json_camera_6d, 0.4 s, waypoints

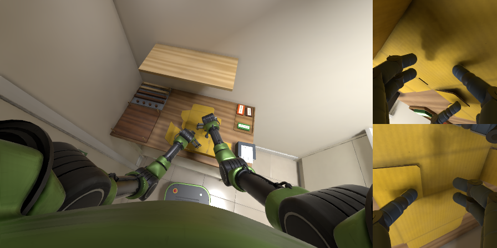R 122 39 1048, -36 17 92, -90 -33 -29, 49, tips 0 -33 146, 12 33 147, -12 33 146. L 76 137 1013, 47 49 74, -40 -63 67, 49, tips 0 34 145, 12 -33 146, -12 -33 146. Base. Head 8 61. Camera 982, 0 -49 -87
{"right": {"position": [0.122, 0.039, 1.048], "rotation": [-0.258, 0.927, -0.272, -0.897, -0.334, -0.289], "gripper": 0.049, "thumb": [0.000, -0.033, 0.146], "index": [0.012, 0.033, 0.147], "middle": [-0.012, 0.033, 0.146]}, "left": {"position": [0.076, 0.137, 1.013], "rotation": [-0.790, 0.604, 0.104, -0.396, -0.632, 0.667], "gripper": 0.049, "thumb": [0.000, 0.034, 0.145], "index": [0.012, -0.033, 0.146], "middle": [-0.012, -0.033, 0.146]}, "base": [0.000, 0.000, 0.000], "head": [0.137, 1.065]}

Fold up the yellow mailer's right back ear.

{"right": {"position": [0.142, 0.037, 1.036], "rotation": [-0.255, 0.926, -0.278, -0.915, -0.324, -0.240], "gripper": 0.039, "thumb": [0.000, -0.028, 0.146], "index": [0.012, 0.028, 0.147], "middle": [-0.012, 0.028, 0.146]}, "left": {"position": [0.075, 0.149, 1.024], "rotation": [-0.792, 0.605, 0.081, -0.390, -0.603, 0.696], "gripper": 0.071, "thumb": [0.000, 0.056, 0.146], "index": [0.012, -0.032, 0.146], "middle": [-0.012, -0.033, 0.147]}, "base": [0.000, 0.000, 0.000], "head": [0.137, 1.065]}
